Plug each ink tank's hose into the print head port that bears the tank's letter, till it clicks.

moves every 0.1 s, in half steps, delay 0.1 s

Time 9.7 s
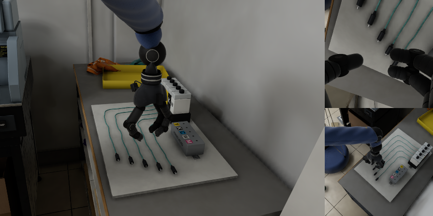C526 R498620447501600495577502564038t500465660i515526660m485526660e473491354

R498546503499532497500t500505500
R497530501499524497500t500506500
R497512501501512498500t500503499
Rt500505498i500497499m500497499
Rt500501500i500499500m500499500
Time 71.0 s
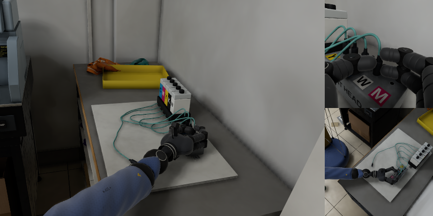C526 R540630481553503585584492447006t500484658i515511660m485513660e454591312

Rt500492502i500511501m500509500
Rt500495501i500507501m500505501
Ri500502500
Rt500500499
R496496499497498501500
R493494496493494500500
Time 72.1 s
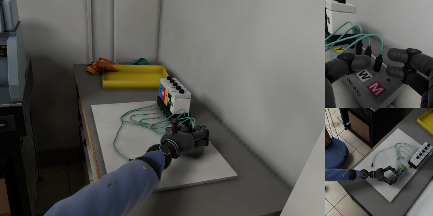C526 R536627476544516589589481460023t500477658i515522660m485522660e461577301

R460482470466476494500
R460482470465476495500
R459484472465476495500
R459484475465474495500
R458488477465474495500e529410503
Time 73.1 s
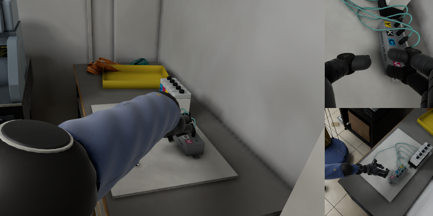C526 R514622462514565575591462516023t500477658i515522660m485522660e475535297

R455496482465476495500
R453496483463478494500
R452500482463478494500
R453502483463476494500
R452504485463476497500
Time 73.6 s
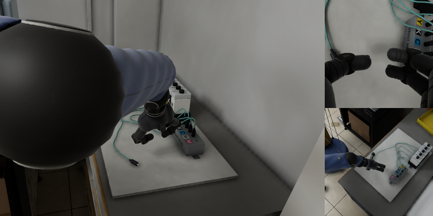C526 R502623456505584554583467545023t500477658i515522660m485522660e478518309

R454506486465478495500
R456512487463478494500e502446590
R456520487463478494500e497452602
R461522493463478494500e494464606
R467528495463476494500e490478609
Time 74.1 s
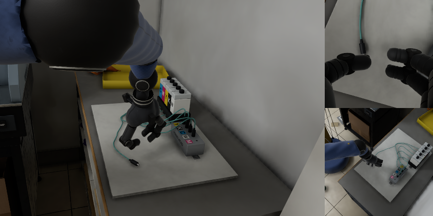C526 R492627452501596529571479567023t500477658i515522660m485522660e479507326

R478526500464476493500e483478619
R486524503467480495500e479482614
R492514504472484495500e478488601
R495508504481488497500
R496502502489494498500
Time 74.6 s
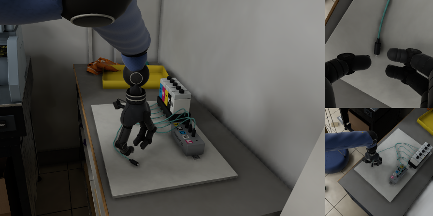C526 R488634450502600501556498583023t500477658i515522660m485522660e475501352

R497498501
hold
hold
hold
R489512505499498497500
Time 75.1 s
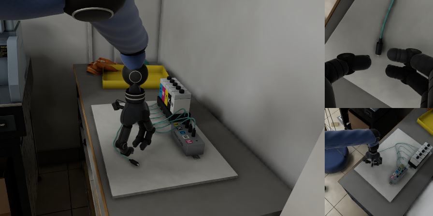C526 R487634450503600497554501584023t500477658i515522660m485522660e474501356

R484528509499496497500
R484544509501494498500
R489552505501494498500
R494544501
R496530502e498522511
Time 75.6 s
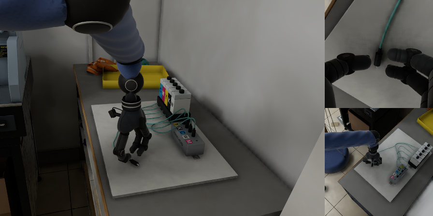C526 R485645452505600497551500586023t500477658i515522660m485522660e473508359

R496518502500500500500e499516509
R497514501e500514507
R498508499
hold
Rt500505500i500497501m500495500
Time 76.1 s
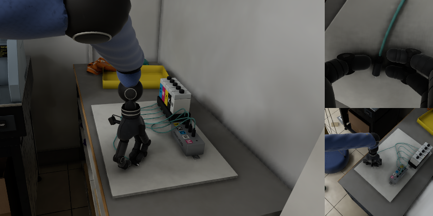C526 R485649452505600497551500586022t500477658i515521659m485522660e473510360

hold
Rm500495500
Rt500503501i500497502m500495501
Rm500496500
Rt500503501i500497502m500495500
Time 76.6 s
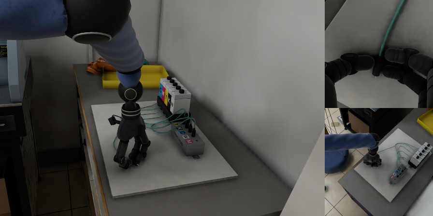C526 R485649452505600497551500586013t500482658i515517658m485516660e473510360

Rt500498500i500497501m500495500
Rt500498500i500496501m500501500
Rm500501499
Ri500497502m500502500
Ri500497502
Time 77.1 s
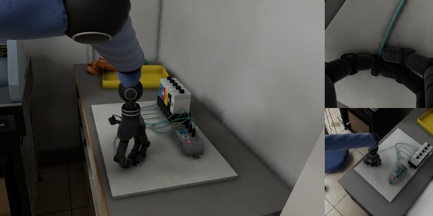C526 R485649452505600497551500586009t500481658i515513659m485513660e473510360

Ri500497501
Ri500496501
hold
Ri500500501
Rt500503499m500498499
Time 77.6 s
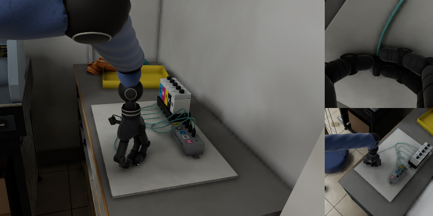C526 R485648452505600497551500586008t500481658i515509659m485514660e473510360

Rt500505498i500499499m500496498
Rt500507498i500497499m500495498
Rt500506498m500495498
hold
hold
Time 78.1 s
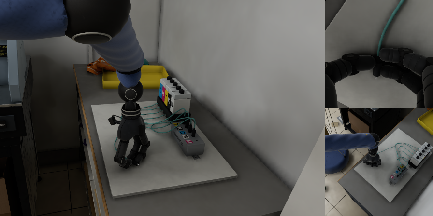C526 R485649452505600497551500586006t500483658i515510658m485513660e473510360

R497496498504504501500
R498488499511508502500
R501476498517512504500
R506464499523518506500
R513456499529520507500
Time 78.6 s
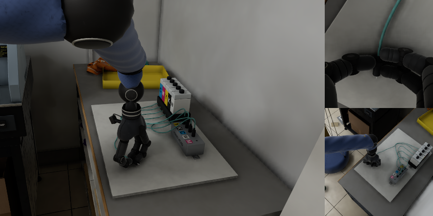C526 R485646452503600504555495583006t500483658i515510659m485513660e475510352

R518454502532522507500e518510399
R524454504532522507500
R527458506530522508500
R533462508530522508500
R538464508532522507500
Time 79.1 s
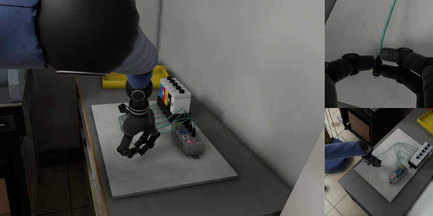C526 R491635453501596530571479567006t500483658i515510659m485513660e479512327

R538466508533522508500
R539470510533522508500e495542422
R541474511532522507500e492544430
R543474512533522505500e490550436
R543478512533522505500e488554439
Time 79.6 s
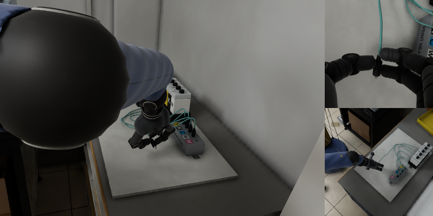C526 R502627456503584554584469544006t500483658i515510659m485513660e478521307

R544480513534522506500e487558448
R543484515533522508500
R545484516533522508500
R547488517533522505500
R545490518533522505500
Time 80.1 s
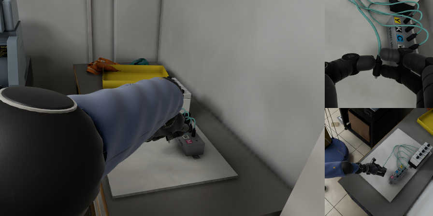C526 R515621459511566574593466516006t500483658i515510659m485513660e475535294

R544492520533524505500e481568485
R546496521533524505500
R546498521533524505500
R543502522534524506500
R544504525533524505500e476580515
